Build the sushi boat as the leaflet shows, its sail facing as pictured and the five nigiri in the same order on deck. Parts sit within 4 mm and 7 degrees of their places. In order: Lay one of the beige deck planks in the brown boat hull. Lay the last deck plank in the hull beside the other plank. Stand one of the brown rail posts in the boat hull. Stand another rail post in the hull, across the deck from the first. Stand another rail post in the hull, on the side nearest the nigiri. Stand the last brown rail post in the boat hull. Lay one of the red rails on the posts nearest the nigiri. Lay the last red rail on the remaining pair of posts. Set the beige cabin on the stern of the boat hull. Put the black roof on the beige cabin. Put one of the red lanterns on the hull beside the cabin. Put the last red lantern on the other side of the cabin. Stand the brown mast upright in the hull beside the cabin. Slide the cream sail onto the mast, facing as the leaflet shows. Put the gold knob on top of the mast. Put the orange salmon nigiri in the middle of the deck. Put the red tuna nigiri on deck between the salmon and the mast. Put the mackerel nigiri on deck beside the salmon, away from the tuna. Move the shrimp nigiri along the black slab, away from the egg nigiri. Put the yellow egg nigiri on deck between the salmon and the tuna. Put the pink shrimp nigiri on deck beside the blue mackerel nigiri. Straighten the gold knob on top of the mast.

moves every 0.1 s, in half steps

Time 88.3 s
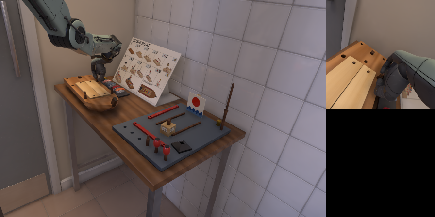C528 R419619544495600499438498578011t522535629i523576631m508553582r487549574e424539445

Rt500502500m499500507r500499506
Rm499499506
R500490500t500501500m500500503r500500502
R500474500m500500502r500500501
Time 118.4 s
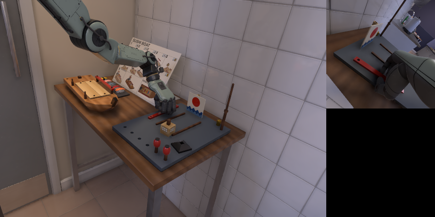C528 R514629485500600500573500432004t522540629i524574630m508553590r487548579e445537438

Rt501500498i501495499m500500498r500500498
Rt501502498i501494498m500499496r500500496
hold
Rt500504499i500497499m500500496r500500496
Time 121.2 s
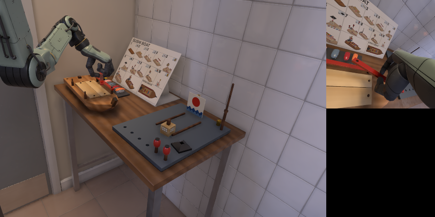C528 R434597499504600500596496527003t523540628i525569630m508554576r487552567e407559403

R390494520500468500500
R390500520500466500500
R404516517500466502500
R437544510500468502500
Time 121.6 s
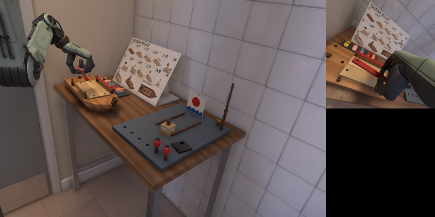C528 R411597503505600501587495549003t523540628i525569630m508554576r487552567e403560402

R468562503500474502500
R488556501500484502500
R498538502
R500520500
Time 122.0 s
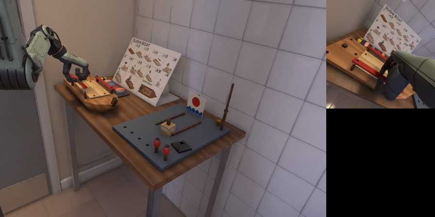C528 R407608504504600501580496560003t523540628i525569630m508554576r487552567e403560398

hold
hold
hold
R500504500502500502500
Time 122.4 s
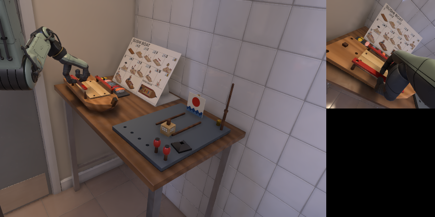C528 R407609504504600501580496560003t523540628i525569630m508554576r487552567e404560398

R498508500504500502500
R498510500
R500508500t500504500
R500508500
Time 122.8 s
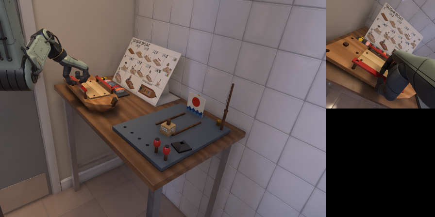C528 R407611504503600503580496560003t523540628i525569630m508554576r487552567e404560397

R500508500
R500512500
R500514500
R500510500
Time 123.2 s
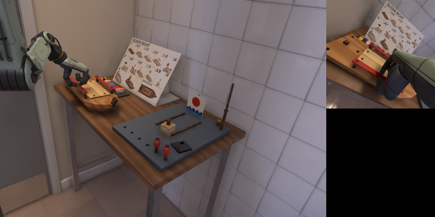C528 R407614504503600503580496560003t522540629i524569631m508554576r487552567e404560397

R500506500
R500506500
R500506500
hold
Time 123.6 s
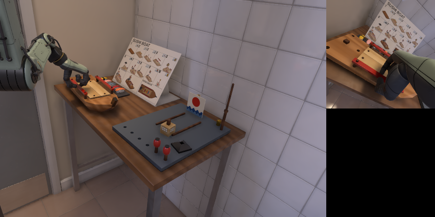C528 R407615504503600503580496560003t522540629i524569631m508554576r487552567e404560397

hold
hold
Rt500502499i500498499
Rt500501500i500499500
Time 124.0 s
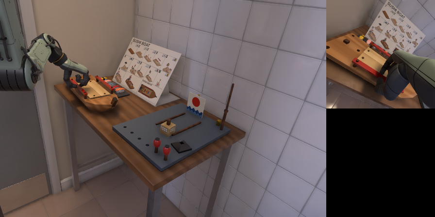C528 R407615504503600503580496560004t522539629i524570631m508554576r487552567e404560397

Rt500499500i500501500
Rt500499500
Rt500499500i500501500
Rt500498500i500501500
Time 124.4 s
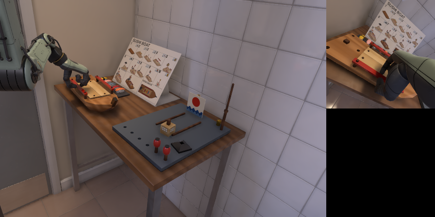C528 R407615504503600503580496560006t522538629i524571631m508554576r487552567e404560397

Rt500495500i499505499
Rt500496500i499504500
Rt500499500i499504500m500499506r500498505
Rt500502499m500500507r500496508
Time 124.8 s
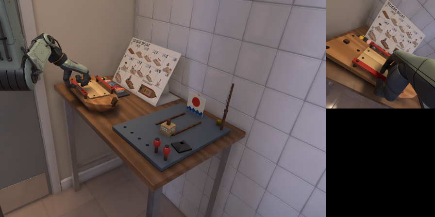C528 R407615504503600503580496560011t522535629i523576631m508553580r487550570e404560397

Ri500501500m500500507r500497508
Rm500500507r500499507
R500490500t500497500i499504500m500499506
R500474498t500493501i499507500r500500503
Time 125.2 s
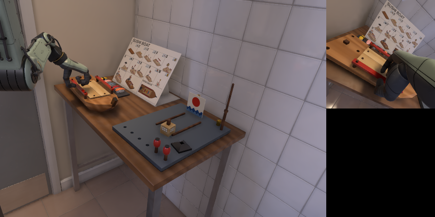C528 R407614504503600503580496560013t522534629i523579631m508553588r487548579e404560397

R504452496500498502500t500490501i499509500
R511432495500496502500t500489500i499510500m500500501
R534436483502496502500t499491503i498508503
R566460464502496502500i499505503
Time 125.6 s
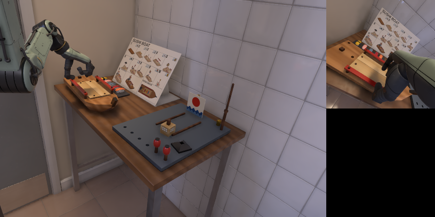C528 R412601501501600504578497562031t521522631i521591633m508553589r487548580e405561395

R589482450502496502500
R598492445502496502500
R598498445502494502500
R598500447
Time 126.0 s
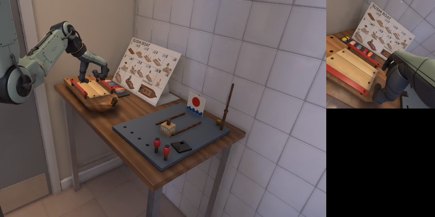C528 R434599489498600505576498566033t521520632i521592634m508553589r487548580e407561381

R595498449500496500500
R591498450502496500500
R587500452502496500500
R585500454
